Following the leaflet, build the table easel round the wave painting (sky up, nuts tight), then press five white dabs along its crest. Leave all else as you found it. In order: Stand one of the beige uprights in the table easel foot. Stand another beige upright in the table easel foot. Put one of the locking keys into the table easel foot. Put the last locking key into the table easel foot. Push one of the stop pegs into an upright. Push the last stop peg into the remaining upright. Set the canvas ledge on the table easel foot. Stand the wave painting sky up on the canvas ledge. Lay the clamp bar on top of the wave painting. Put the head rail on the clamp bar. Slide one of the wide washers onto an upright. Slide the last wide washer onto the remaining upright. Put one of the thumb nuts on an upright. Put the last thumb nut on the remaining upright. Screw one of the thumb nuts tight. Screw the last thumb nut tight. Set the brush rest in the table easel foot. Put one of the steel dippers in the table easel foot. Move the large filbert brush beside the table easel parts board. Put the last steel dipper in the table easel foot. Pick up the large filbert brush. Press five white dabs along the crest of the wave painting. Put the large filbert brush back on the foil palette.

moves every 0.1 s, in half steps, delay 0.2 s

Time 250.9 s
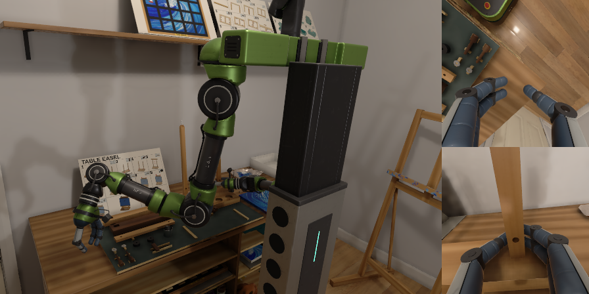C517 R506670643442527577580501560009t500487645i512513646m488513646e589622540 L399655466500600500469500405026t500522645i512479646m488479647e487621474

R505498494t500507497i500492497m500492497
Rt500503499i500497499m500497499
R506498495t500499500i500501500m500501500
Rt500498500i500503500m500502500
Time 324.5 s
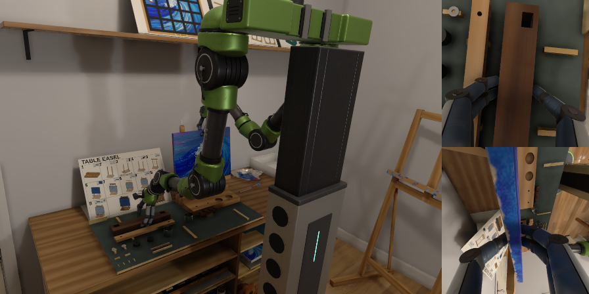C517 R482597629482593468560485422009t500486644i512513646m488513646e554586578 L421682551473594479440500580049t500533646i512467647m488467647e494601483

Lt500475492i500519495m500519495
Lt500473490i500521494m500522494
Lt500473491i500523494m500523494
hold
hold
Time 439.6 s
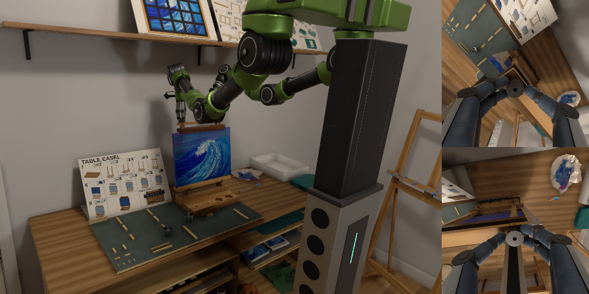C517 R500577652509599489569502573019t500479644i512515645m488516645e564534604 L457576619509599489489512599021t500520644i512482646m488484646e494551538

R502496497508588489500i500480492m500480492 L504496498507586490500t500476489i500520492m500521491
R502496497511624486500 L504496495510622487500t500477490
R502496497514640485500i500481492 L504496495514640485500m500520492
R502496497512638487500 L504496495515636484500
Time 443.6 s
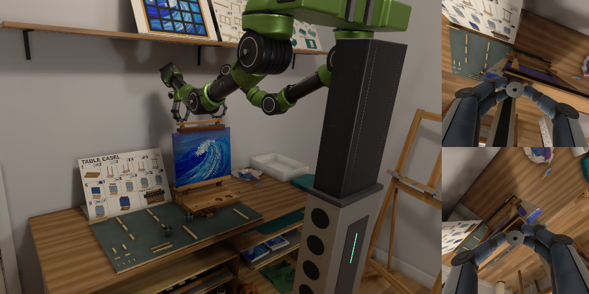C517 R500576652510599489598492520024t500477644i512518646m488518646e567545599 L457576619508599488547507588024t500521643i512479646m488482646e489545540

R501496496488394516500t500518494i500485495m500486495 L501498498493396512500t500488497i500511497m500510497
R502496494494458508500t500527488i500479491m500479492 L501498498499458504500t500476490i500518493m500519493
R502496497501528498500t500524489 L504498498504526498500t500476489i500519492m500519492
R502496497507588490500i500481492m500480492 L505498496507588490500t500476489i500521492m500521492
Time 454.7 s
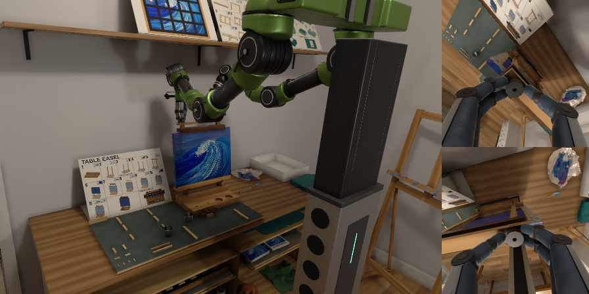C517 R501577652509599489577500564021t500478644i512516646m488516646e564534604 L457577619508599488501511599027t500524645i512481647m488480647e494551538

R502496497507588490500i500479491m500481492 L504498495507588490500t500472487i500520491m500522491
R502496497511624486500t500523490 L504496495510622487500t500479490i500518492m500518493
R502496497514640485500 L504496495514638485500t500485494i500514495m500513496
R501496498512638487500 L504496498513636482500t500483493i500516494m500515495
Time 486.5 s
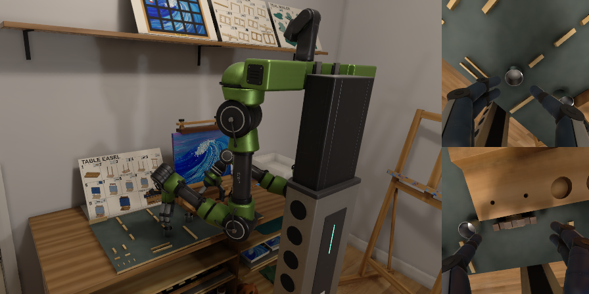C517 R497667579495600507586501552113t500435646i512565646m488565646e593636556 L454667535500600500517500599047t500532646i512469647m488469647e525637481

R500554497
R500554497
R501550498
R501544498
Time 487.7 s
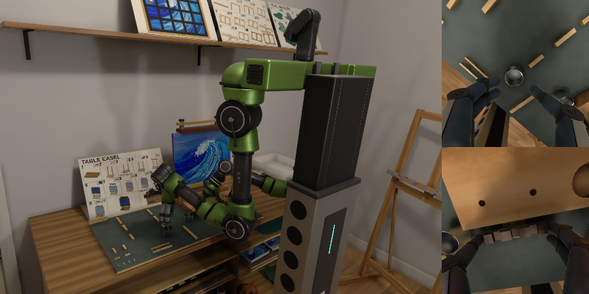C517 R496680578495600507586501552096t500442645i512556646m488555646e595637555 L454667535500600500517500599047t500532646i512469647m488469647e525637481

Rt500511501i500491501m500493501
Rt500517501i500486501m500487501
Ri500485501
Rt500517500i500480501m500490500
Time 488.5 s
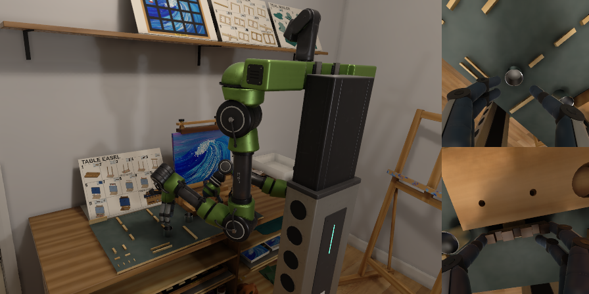C517 R496680578495600507586501552084t500448646i512559646m488539647e595637555 L454667535500600500517500599047t500532646i512469647m488469647e525637481

Rt500505500i500487501m500507500
Rt500504500i500488501m500507500
R502500501t500503501i500489501
Rt500505501i500487501m500502500
Rt500509501i500484501m500498500
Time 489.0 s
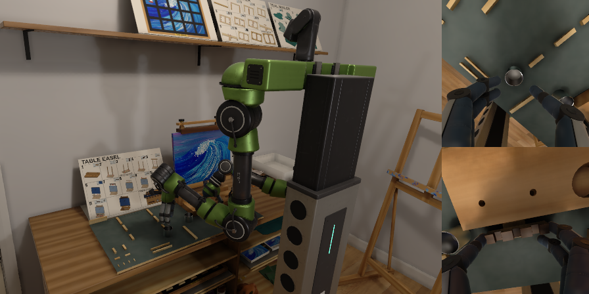C517 R496680578495600507586501552089t500446645i512558646m488547647e595637555 L454667535500600500517500599047t500532646i512469647m488469647e525637481

Rt500516500i500481501m500493500
Rt500518500i500480501m500492500
Rt500518500i500479501m500493500
Rt500514500i500482501m500498500
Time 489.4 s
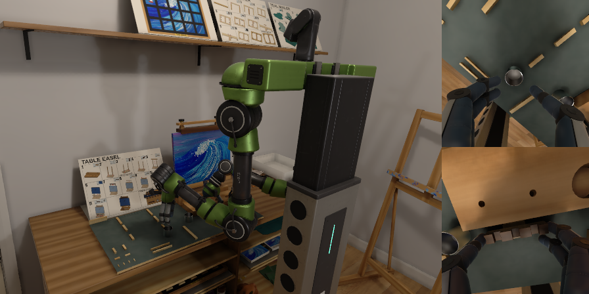C517 R496681579495600507586501552086t500446645i512557646m488542647e595637555 L454667535500600500517500599047t500532646i512469647m488469647e525637481

R500480500t500507501i500486501m500504500
R499448502t500505501i500487501m500507500
R486428519t500504501i500489501m500507500
R467432548t500504500m500505500
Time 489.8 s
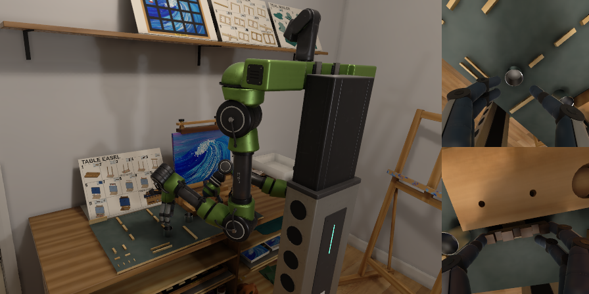C517 R496678579495600507586501552087t500446645i512558646m488543647e594637555 L454667535500600500517500599047t500532646i512469647m488469647e525637481

R455458564t500508500i500485501m500501500
R458488561t500514500i500481501m500495500
R471506543t500518500i500479500m500491500
R486510522
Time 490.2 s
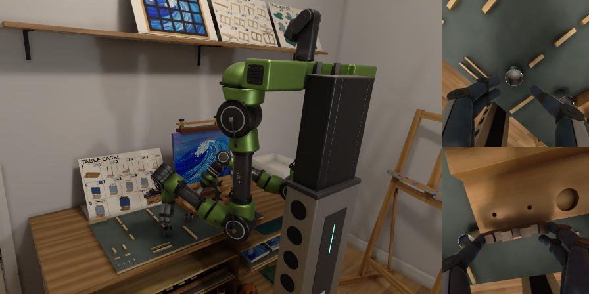C517 R490670587495600507586501552088t500446645i512557646m488546647e585635560 L454667535500600500517500599047t500532646i512469647m488469647e525637481

Rt500514501i500482501m500497500
Rt500509501i500484501m500503500
Rt500506501i500486501m500506500
Rt500504500i500488501m500507500
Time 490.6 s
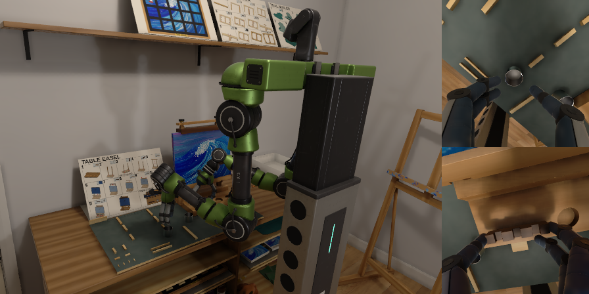C517 R488671590495600507586501552084t500447645i512558646m488539647e583634561 L454667535500600500517500599047t500532646i512469647m488469647e525637481

Rt500503500i500489501m500507500
R500502497500500497500t500505500i500487501m500503500
R496504495t500510501i500484501m500498500
R496508495501500496500t500516501i500481501m500493500
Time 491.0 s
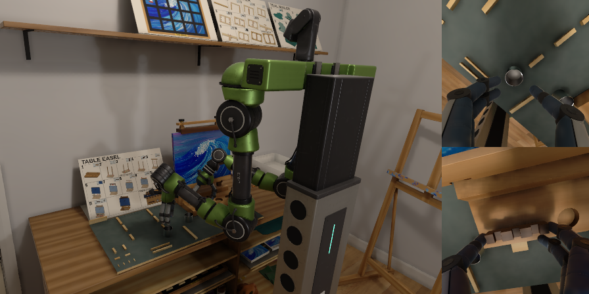C517 R488671590495600507586500552090t500445645i512557646m488547647e583634561 L454667535500600500517500599047t500532646i512469647m488469647e525637481

R500510497500500497500t500518500i500479500m500491499
R501512498t500517500m500494500
R503512500t500513500i500483501m500499500
R503514500t500508500i500485501m500504500
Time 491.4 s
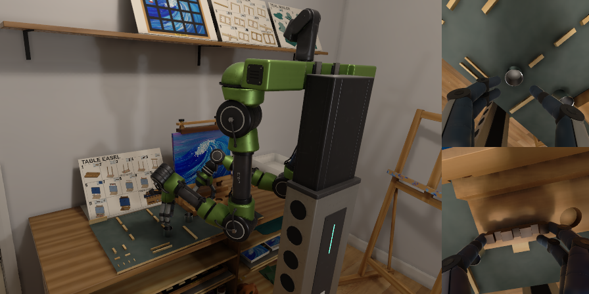C517 R487673590497600507586499552084t500447645i512558646m488539647e582634561 L454667535500600500517500599047t500532646i512469647m488469647e525637481

R503514500t500506500i500487501m500506500
R503510500t500504500i500488501m500507500
Rt500504501i500489501m500506500
Rt500504501i500490501
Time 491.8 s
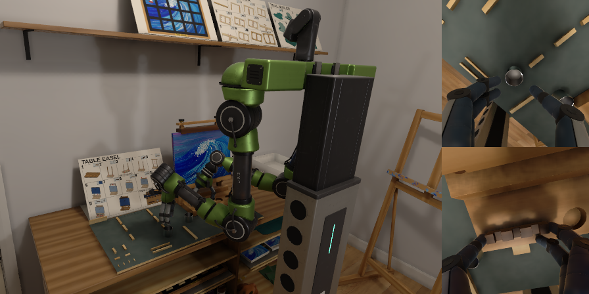C517 R487675589498600506586499552087t500446645i512558646m488543647e582634561 L454667534500600500517500599047t500532646i512469647m488469647e525637481

Rt500506501i500487501m500501500
Rt500510501i500484501m500497500
Rt500515500i500480501m500493500
Rt500507500i500490501m500497500 L501518498
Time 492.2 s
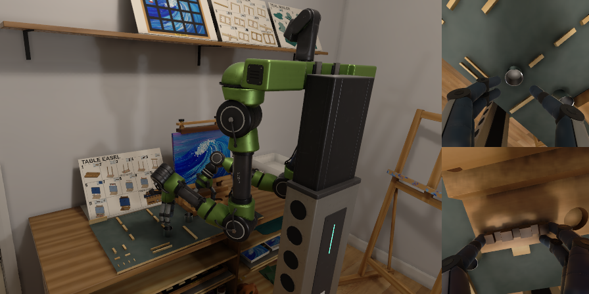C517 R488675589497600506586499552089t500445645i512557646m488547647e582634561 L454667535500600500517500599047t500532646i512469647m488469647e525637481

Rt500499500i500501500m500503500 L500552497
L501572496
Rt500497500i500501500m500506500 L500570497
Rt500500501i500499500m500502500 L501548498500500500500t500495500i500505500m500505500
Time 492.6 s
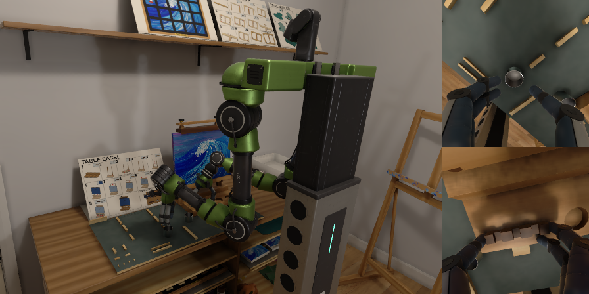C517 R487675589497600506586499552090t500445645i512559646m488545647e582634561 L454672534500600500517500599047t500532646i512469647m488469647e527637480

Rt500499500i500501500m500502500 L501526498
Rt500491500i500508500m500514500 Lt500495500i500505500m500505500
Rt500489500i500511501m500517500 Lt500495500i500505500m500505500
Rt500492500i500507501m500515499 Lt500495500i500505500m500505500
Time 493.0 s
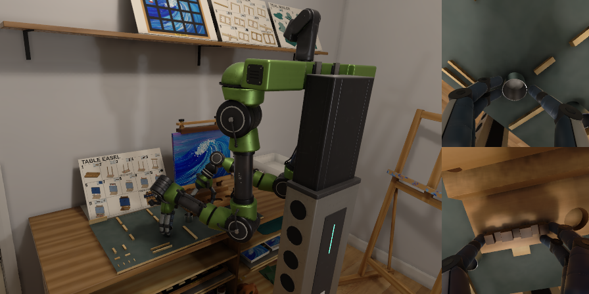C517 R487675590497600507586499552094t500443646i512560646m488549647e582634561 L454680534500600500517500599039t500528646i512472647m488472647e528637480

Ri500499500m500507499 Lt500498500i500505500m500505500
Ri500496500 Lt500497499i500501499m500502499
Lt500493498i500504499m500504499
Lt500488496i500507498m500507498
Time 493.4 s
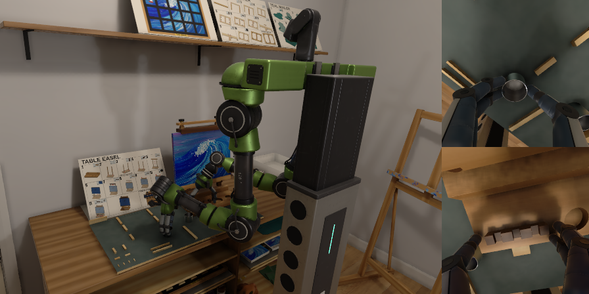C517 R487675590497600507586499552114t500434645i512566646m488565647e582634561 L454680534500600500517500599034t500526646i512476647m488475647e528637480

Li500508498m500508498
R504484498 Lt500489497i500509498m500509498
R506460495
R510442493
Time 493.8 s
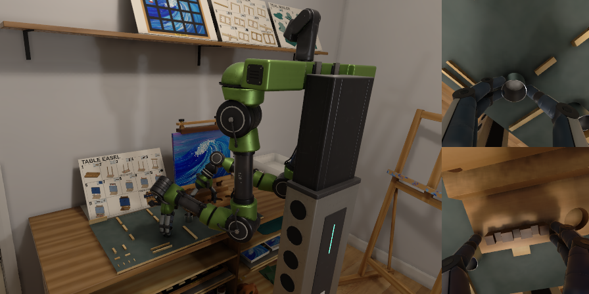C517 R487675590497600507586499552114t500434645i512565646m488565647e582634561 L454680534500600500517500599032t500524645i512475646m488475647e528637480

R515434494500502500500
R534444511498512499500
R563458536496530499500
R591474562493544500500
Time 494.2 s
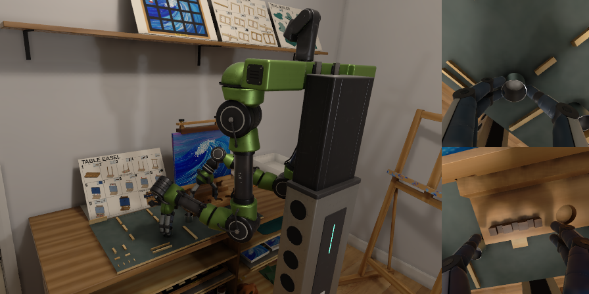C517 R490665589497600507586499550114t500434645i512565646m488565647e582634561 L454680534500600500517500599032t500524645i512476647m488475647e528637480

R610486579494548498500
R617492587496546499500
R622494590497544498500
R622494590497542498500
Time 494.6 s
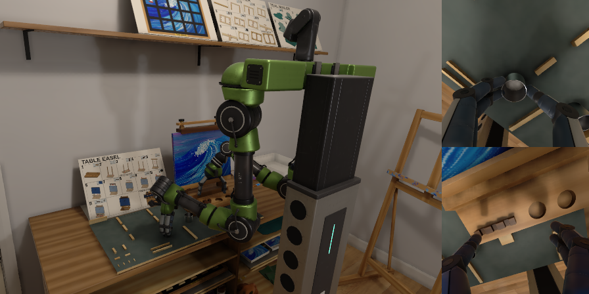C517 R503662599499600504595500530114t500434645i512565646m488565647e592636560 L454680534500600500517500599032t500524645i512476647m488475647e528637480

R622494590498542496500
R621496592500542497500
R620496594500542497500
R616496599500542497500
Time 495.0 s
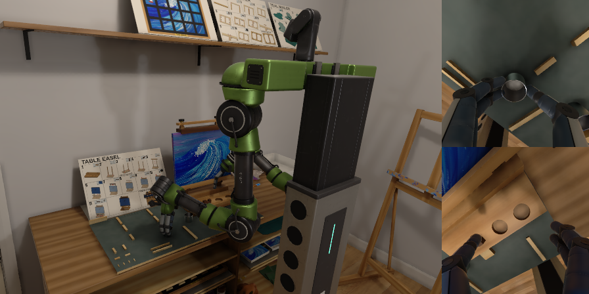C517 R523661614500600501600500506114t500434645i512565646m488565647e599637558 L454680534500600500517500599032t500524645i512476647m488475647e528637480

R611496605500544497500
R599498615501546496500
R584500625502546497500
R568502633501546498500
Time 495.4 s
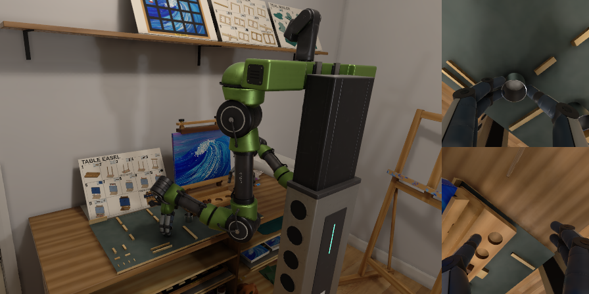C517 R544661633501600500597499478114t500434645i512565646m488565647e601637560 L454680534500600500517500599032t500524645i512476647m488475647e528637480

R555502640503544500500
R546502646502544501500
R542502648502544501500
R538502647502544501500
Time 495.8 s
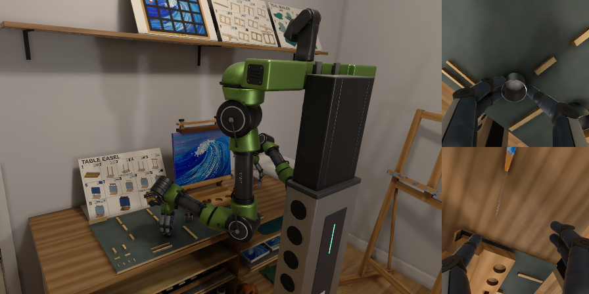C517 R554661652501600499590499456114t500434645i512565646m488565647e598635572 L454680534500600500517500599032t500524645i512476647m488475647e528637480

R536502649502544501500
R528500623503536500500
R517498578503522500500
hold
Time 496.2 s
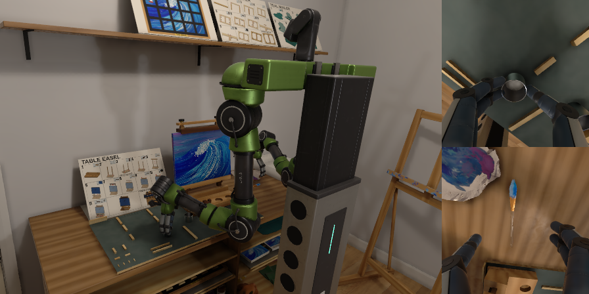C517 R561662680500600499574499433114t500434645i512565646m488565647e596629588 L454680534500600500517500599032t500524645i512476647m488475647e528637480

hold
hold
hold
hold
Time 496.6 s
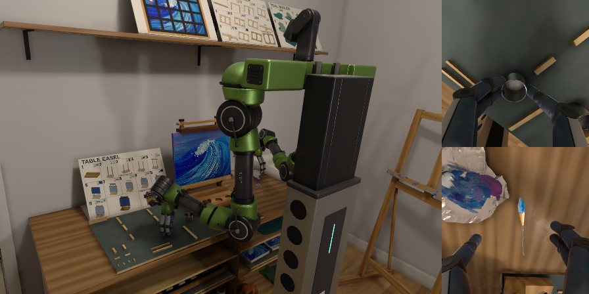C517 R562662684500600500571500430114t500434645i512565646m488565647e596628591 L454680534500600500517500599032t500524645i512476647m488475647e528637480

hold
L500500500
L500500500
R500498497
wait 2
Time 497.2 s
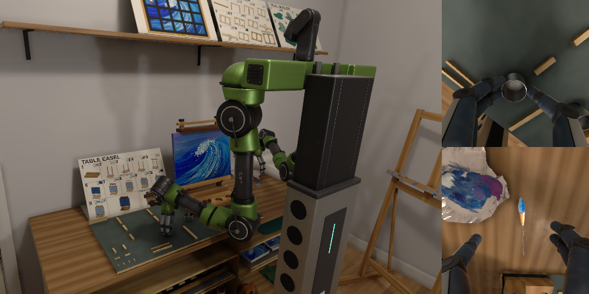C517 R561662684500600500571500430114t500434645i512565646m488565647e595628591 L454680534500600500517500599032t500524645i512476647m488475647e528637480

hold
Rt500497500i500503500m500503500 Lt500491497i500509497m500510497
Rt500494500i500506500m500506500
Rt500492500i500508500m500508500
Rt500494500i500506500
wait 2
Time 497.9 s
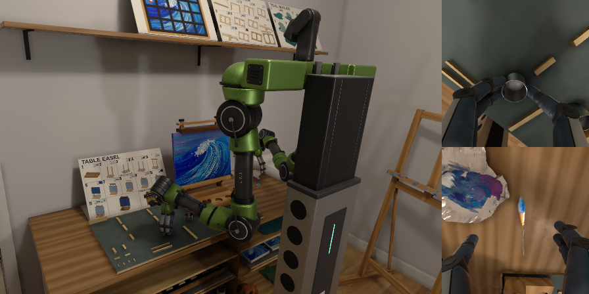C517 R561662684500600500571500430126t500425645i512574646m488574646e595628591 L454680534500600500517500599032t500525645i512476646m488476646e528637480

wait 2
Rt500509500i500491500m500491500 L502464501
Rt500512500i500487500m500488500 L506432505
Rt500511500i500488500m500488500 L519416524500504500500
Rt500511500i500489500m500489500 L540428547497510498500
Rt500511500i500488500m500489500 L563452576497512498500
